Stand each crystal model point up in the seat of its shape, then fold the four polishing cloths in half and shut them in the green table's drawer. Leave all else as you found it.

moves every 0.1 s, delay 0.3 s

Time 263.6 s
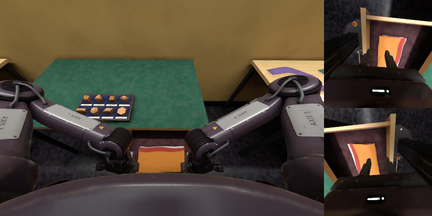C554 R530655269500600500499500400040e589560304 L465655270500600500501500600040e403561300 E500554

R500491499e500488499 L500491499e499487499
L500497499
hold
hold
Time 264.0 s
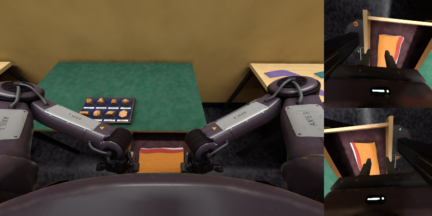C554 R530657269500600500499500400040e589561303 L465657270500600500501500600040e403562300 E500554

hold
hold
B499502499
B495509495
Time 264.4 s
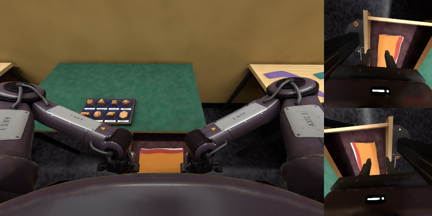C554 R530658269500600500499500400040e590562303 L465657270500600500501500600040e403562300 E500554

R500499499 B490519488
B485529482
R496498497501500499500 B480539476
B476546472
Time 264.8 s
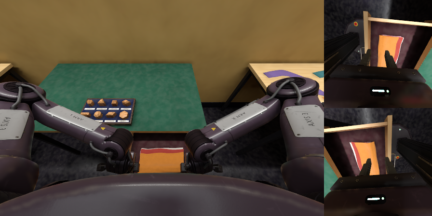C554 R529658269499600500499500400040e589562303 L464657270499600500501500600040e402562299 E500554

B473551468
B472555466
B472557465
B472556466
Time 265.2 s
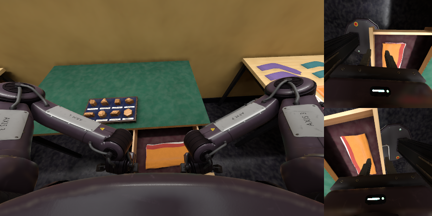C554 R529657269500600500499500400040e590562306 L464657270500600500501500600040e404562300 E500554

B473554467
B475549469
B478543473
B482535478
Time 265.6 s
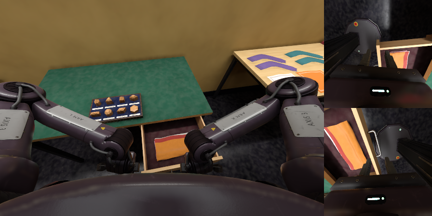C554 R530658269500600500499500400040e591562306 L465657270500600500501500600040e405562300 E500554

B486526484
B491515491
hold
hold
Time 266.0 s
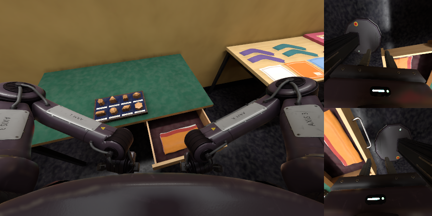C554 R531657270500600500499500400040e592562306 L465658271500600500501500600040e405562301 E500554

hold
hold
hold
hold
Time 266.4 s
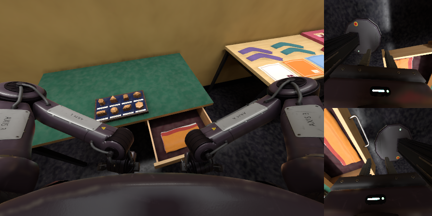C554 R530658269500600500499500400040e590562303 L465657270500600500501500600040e403562300 E500554

hold
hold
hold
R503503500502499500500
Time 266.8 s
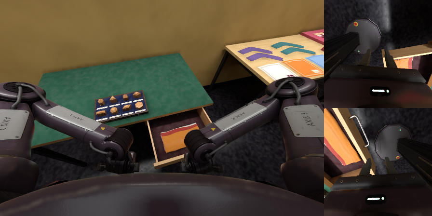C554 R530657269500600500499500400040e590562304 L465657270500600500501500600040e403562300 E500554

R506507500505498501497
R510512500509497502500
R513515501512496502500e519515486
R513515501512496502500e526517479
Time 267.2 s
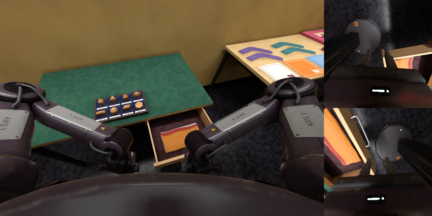C554 R531659269500600502500502400040e589562303 L465657270500600500501500600040e403562300 E500554

R512514500511496502500e528507479
R512512500510496501500e526497481
R507507501506498500500e526500479
Re526507474
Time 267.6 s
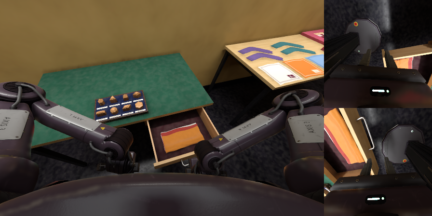C554 R536665270496598518505519402037e597568297 L465657270500600500501500600040e403562300 E500554

Re524510472
Re522510472
Re519510472
Re517509473
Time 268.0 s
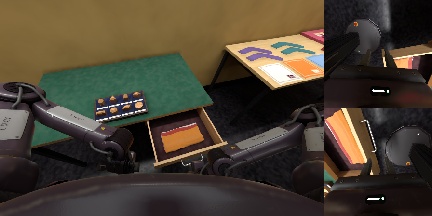C554 R539668270496597525508526404037e608570287 L465658270500600500501500600040e403562300 E500554

Re514507474
Re512506475
R500499500e512506476
Re510506477
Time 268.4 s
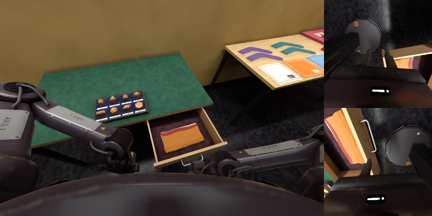C554 R538668271496597525508526404037e616575275 L465658270500600500501500600040e403562300 E500554

Re508505479
R499500499501500500500e506504479
R499500499e505504480
Re504504481
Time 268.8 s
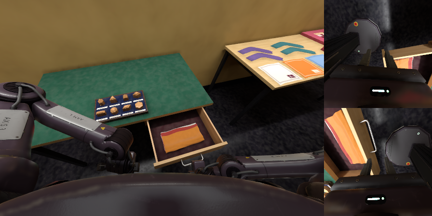C554 R539668271496597525508525404037e621578264 L465657270500600500501500600040e403562300 E500554

Re504504482
Re503504483
Re502504483
Re502503483
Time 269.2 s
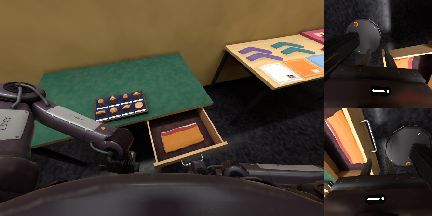C554 R539668271496597526508526404037e623580255 L465658270500600500501500600040e403562300 E500554

Re501504482
Re500504485
Re500504484
Re499504484
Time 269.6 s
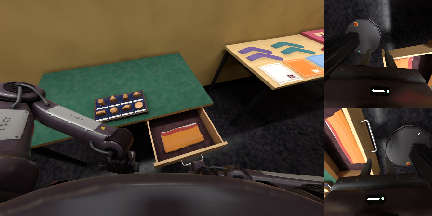C554 R538668271496597526508526404037e624581247 L465657270500600500501500600040e403562300 E500554

Re499504483
Re499504483
Re498505483
Re497505482
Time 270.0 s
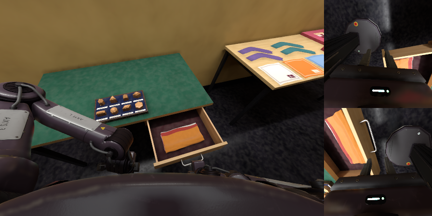C554 R539668271496597526508526404037e624583240 L465657270500600500501500600040e403562300 E500554

Re496505481
R500500499501500500497e496505483
R502504500503499501500e500500498
R506508501506498501500
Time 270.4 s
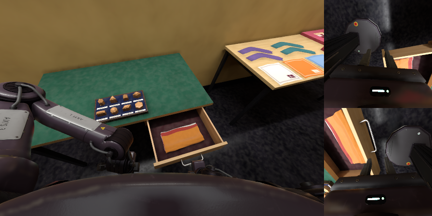C554 R538668271495597526508526404037e622585232 L465657270500600500501500600040e403562300 E500554

R510511502509497501500
R513513501511496501500
R515515501513495501500
R516518501515495502500
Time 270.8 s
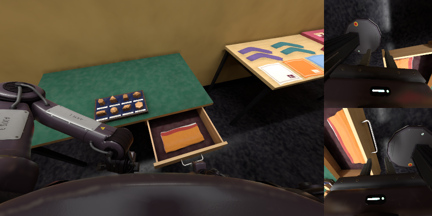C554 R540670271494595531510532406036e622585230 L465657270500600500501500600040e403562300 E500554

R517519501515495502500
R517519502515495502496
R514519504514495502500
R509519506511496501500
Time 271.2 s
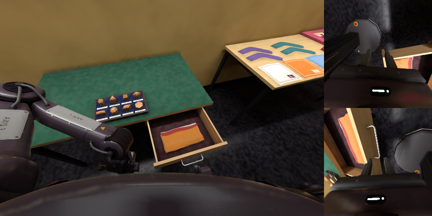C554 R547678272488586549515551415034e623583230 L465657270500600500501500600040e403562300 E500554

R504520510507498501500
R500520514504499500500
R497519516
R495517514
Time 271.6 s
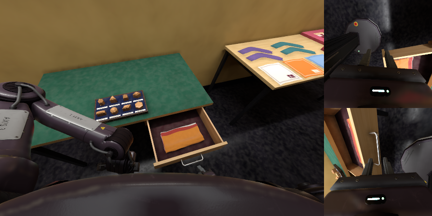C554 R553687275483575563519566427030e622585228 L465657270500600500501500600040e402562300 E500554

R496512511
R498507506
R499503502
hold
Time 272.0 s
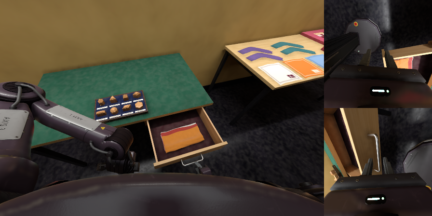C554 R552695282482574565520567429030e618592228 L465657270500600500501500600040e403562300 E500554

hold
R499503502
R497507506
R496510510
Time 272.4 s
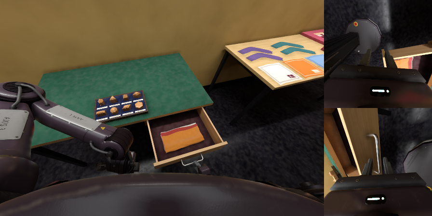C554 R551697283482574565520567429030e617593229 L465657270500600500501500600040e403562300 E500554

R495513511500499501500
R496512510
R497508507
R499504503
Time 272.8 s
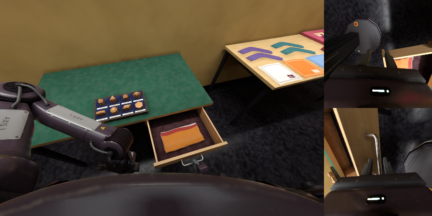C554 R550700286482574565520567429030e615596229 L465657270500600500501500600040e403562300 E500554

hold
hold
hold
R500499499500500500470
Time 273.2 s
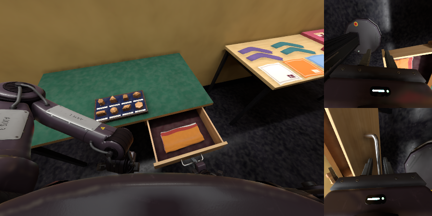C554 R549704289481574565520567429030e613598230 L465657270500600500501500600040e403562300 E500554

hold
hold
hold
hold
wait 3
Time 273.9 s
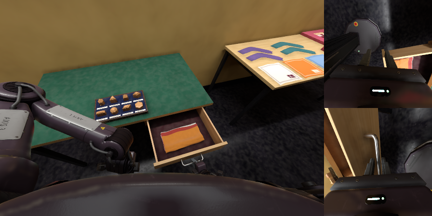C554 R549704289481574565520567429013e613598231 L465657270500600500501500600040e403562300 E500554

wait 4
R499499500
hold
hold
R499499502
R498499504
R497499508
R496499511
R495499515
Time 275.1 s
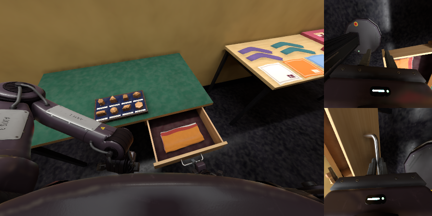C554 R549704289481574565520567429010e613598231 L465657270500600500501500600040e402562300 E500554

R494499518
R494499520
R494499520
R493499521
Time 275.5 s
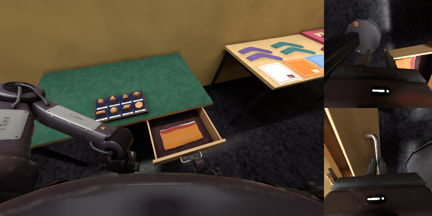C554 R548704294481574564520567429010e613599232 L465657271500600500501500600040e402562300 E500554

R493499522
R493498522
R493498522
R493498523
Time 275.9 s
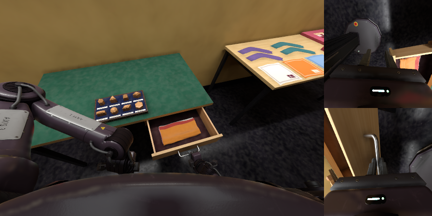C554 R545704303481574564520567429010e611602235 L465657271500600500501500600040e402562300 E500554

R494498522
R494498521
R494498521
R494498522
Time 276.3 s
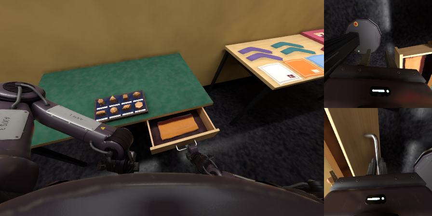C554 R543704313481574564520567429010e608604239 L465657270500600500501500600040e402562300 E500554

R494498522
R494498522
R494498522
R494498521
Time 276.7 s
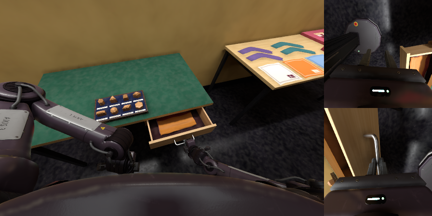C554 R540704323481574564520567429010e606607243 L465657270500600500501500600040e403562300 E500554

R494498521
R495498521
R495498521
R495498521
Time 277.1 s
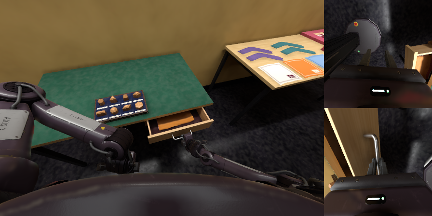C554 R537704332481574564520567429010e602609247 L465657270500600500501500600040e403562300 E500554

R495498522
R495498522
R495498521501501500500
R495498520
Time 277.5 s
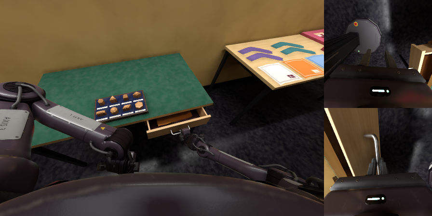C554 R535704342481574564520567429010e598611252 L465657270500600500501500600040e403562300 E500554

R496498519
R496498517
R497498514
R498498511
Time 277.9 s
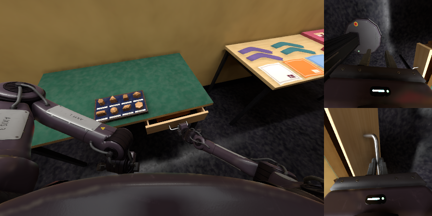C554 R532704351481574564520567429010e593613257 L465657270500600500501500600040e403562300 E500554

R499498508
R500498505
hold
hold
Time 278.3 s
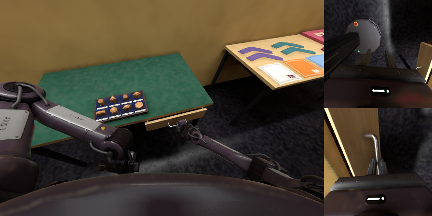C554 R531704356481574564520567429010e589614261 L465657270500600500501500600040e403562300 E500554

hold
R501498502
R500497503
R500497505
R500498506
R500497505
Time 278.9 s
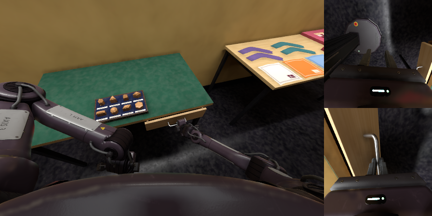C554 R531704357481574564520567429010e588614262 L465657270500600500501500600040e403562300 E500554

R500497504
R500497505
R500497506
R500497505
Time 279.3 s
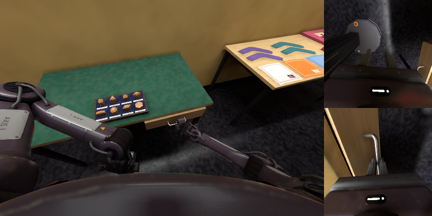C554 R530704359481574564520567429010e587614263 L465657270500600500501500600040e403562300 E500554

R500497505
R500497505
R500497505
R500497505
